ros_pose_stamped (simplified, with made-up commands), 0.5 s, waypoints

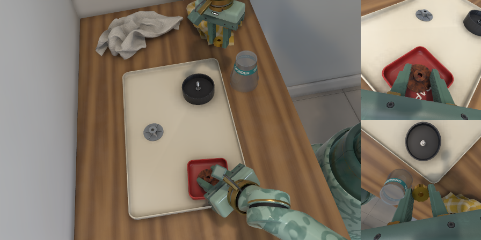R 508 -165 152, 0 0 -100, 90 -44 0, 28. L 528 172 34, 55 -55 -63, -71 -71 0, 36. Base. Camera 507 467 766, 12 -52 -84, -99 -7 -9
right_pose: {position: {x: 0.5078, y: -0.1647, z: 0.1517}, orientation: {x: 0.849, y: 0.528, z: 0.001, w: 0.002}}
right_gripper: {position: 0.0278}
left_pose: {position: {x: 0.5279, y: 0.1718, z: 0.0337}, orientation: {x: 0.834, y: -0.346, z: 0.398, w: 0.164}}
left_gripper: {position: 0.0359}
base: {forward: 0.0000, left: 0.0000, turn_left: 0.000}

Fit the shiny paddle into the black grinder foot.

right_pose: {position: {x: 0.5079, y: -0.1648, z: 0.1519}, orientation: {x: 0.849, y: 0.528, z: 0.001, w: 0.002}}
right_gripper: {position: 0.0000}
left_pose: {position: {x: 0.5733, y: 0.1325, z: 0.0589}, orientation: {x: 0.819, y: -0.368, z: 0.402, w: 0.180}}
base: {forward: -0.0001, left: 0.0000, turn_left: 0.000}
